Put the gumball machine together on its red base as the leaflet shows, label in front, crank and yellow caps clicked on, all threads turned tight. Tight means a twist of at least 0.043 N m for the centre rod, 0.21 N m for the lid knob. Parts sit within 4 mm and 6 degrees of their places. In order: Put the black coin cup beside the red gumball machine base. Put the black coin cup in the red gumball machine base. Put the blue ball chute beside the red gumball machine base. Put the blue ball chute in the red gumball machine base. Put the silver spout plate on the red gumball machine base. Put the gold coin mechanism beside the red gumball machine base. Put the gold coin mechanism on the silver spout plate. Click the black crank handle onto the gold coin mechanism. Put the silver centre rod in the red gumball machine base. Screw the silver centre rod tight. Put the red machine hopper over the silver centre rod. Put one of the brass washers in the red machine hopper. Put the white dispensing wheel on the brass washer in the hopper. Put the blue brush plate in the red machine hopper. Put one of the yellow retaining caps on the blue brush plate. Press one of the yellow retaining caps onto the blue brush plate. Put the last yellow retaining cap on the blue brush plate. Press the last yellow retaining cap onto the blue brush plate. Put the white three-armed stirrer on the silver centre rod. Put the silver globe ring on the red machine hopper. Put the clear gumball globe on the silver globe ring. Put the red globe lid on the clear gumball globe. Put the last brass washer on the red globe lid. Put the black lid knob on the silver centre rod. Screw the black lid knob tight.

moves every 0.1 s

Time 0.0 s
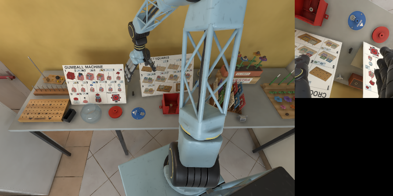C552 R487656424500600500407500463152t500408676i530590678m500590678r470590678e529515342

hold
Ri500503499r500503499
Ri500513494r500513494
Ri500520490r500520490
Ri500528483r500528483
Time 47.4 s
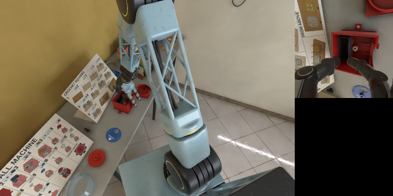C552 R453695412470594515585534459015t500480676i530625657m500518678r470625657e494528351

R499497508t500496500m500504500
R496491522500499499500t500492500m500508500
R494486537499498498500t500489500m500511500
R493483549499497498500t500488500m500512500
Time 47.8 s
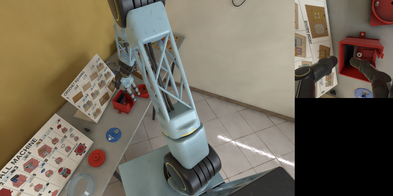C552 R451691423471595514586532461031t500472676i530625657m500526678r470625657e489529350

R493484558499497498500t500488500m500512500
R494486564499497497500t500491500
R493491565499497497500
R492496566500497498500
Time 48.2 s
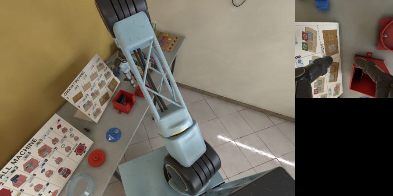C552 R449686449475596511589528464051t500462676i530625657m500536678r470625657e480538356

R492501566500497498500
R490506566500497498500
R483512561500497498500
R477519555500497499500e496553537
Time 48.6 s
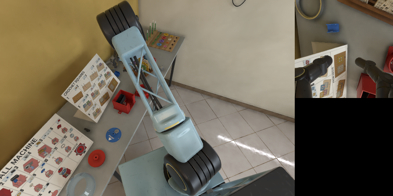C552 R443689474478597508592523468052t500461676i530625657m500536678r470625657e475557370

R473526546500497499500e506552537
R471533535501497499500e503552532
R474537524501498499500
R480536517500498500500
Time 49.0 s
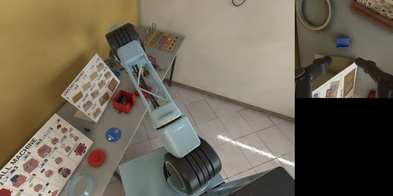C552 R433702488481598506594520472052t500461676i530625657m500536678r470625657e474580383

R488528512
R496515507
hold
hold
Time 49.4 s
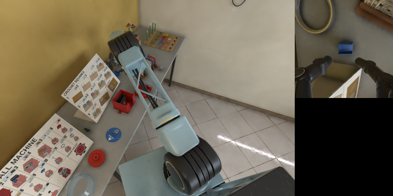C552 R430707490480598506594521472052t500461676i530625657m500536678r470625657e474589387

R500500499501500500500
R500500500
hold
hold
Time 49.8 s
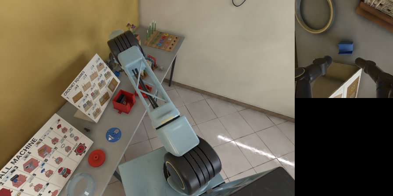C552 R430707490480598506594521472052t500461676i530625657m500536678r470625657e473588386

R499510500500498500500
R498520499500496500500
R498525499
R498523500500498500500
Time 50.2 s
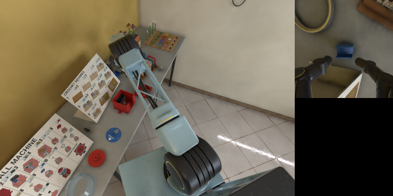C552 R430715490480598505595521476052t500461676i530625657m500536678r470625657e473593387

R498518500
R499514500500500500500
R500507500
hold
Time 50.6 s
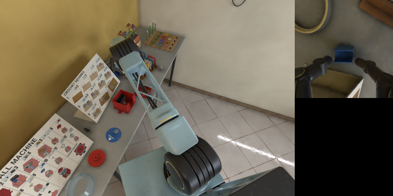C552 R429720490480598505595521476052t500461676i530625657m500536678r470625657e473598389

R500500500
hold
Rt500502500m500499500
R500500499t500505500m500496500
R500501499
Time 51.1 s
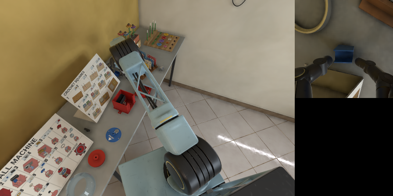C552 R429720490480598505595521476050t500463676i530625657m500535678r470625657e473598389

Rt500505500m500496500
Rt500505500m500496500
Rt500505500m500496500
Rt500505500m500496500
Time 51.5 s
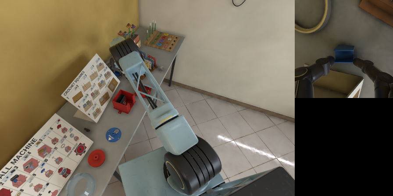C552 R429720490480598505595521476040t500468676i530625657m500531678r470625657e473598389

Rt500501500m500498500
Rt500503499i500498502m500494499r500497503
R500500500t500506498i500494505m500489497r500493506
Rt500507498i500492507m500488497r500493506
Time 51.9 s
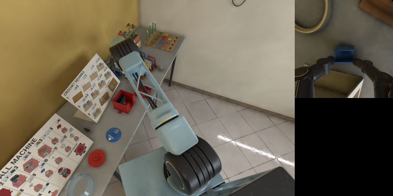C552 R429720490480598505595521476037t500469676i530623659m500530678r470622659e473598389

Rt500508498i500492506m500488497r500492506
Ri500492506r500492506
Ri500492506r500492506
Ri500492505r500492505
